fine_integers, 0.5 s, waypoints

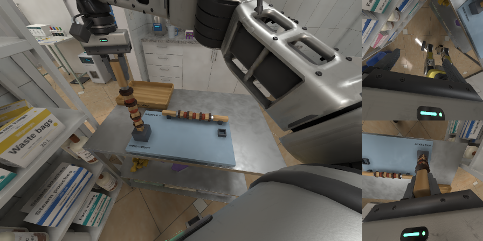R 540 -24 357, 0 0 -100, 28 96 0, 27. L 299 271 421, 0 0 -100, 0 -100 0, 110. Head -26 47. Camera 112 -35 545, 62 -30 -73, -44 -90 0
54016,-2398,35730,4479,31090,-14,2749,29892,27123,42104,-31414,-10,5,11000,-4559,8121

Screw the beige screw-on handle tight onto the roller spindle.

54018,-2397,35730,20340,23940,-32,1545,29890,27126,42127,-31414,-1,0,11000,-4551,8123
